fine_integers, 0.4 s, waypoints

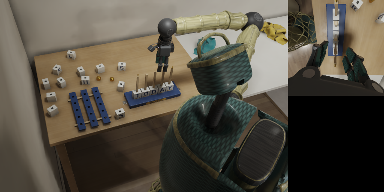R 462 -322 236, 0 0 -100, 68 -74 0, 56. Base. Camera -58 623 1178, 36 -56 -75, -80 -60 6
46250,-32232,23580,29231,11364,1,5566,0,0,0

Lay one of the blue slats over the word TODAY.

52484,-23094,23921,31037,5085,29,5568,-6,1,-2
